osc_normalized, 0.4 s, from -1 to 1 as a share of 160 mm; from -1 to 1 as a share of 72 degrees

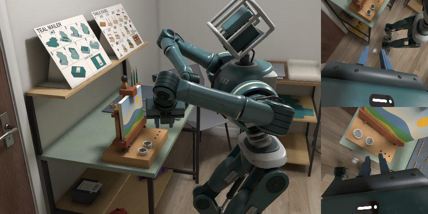R 349 -41 212, 48 -26 -84, 31 -85 44, 24. L 380 360 366, 1 -58 -81, -100 0 -1, 32. Base. Camera 433 1323 835, -4 -92 -39, -100 6 -3

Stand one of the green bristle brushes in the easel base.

[0.000, 0.000, 0.000, 0.000, 0.000, 0.000, 0.56, 0.000, 0.000, 0.000, 0.000, 0.000, 0.000, 0.42, 0.083, -0.203, -0.043]
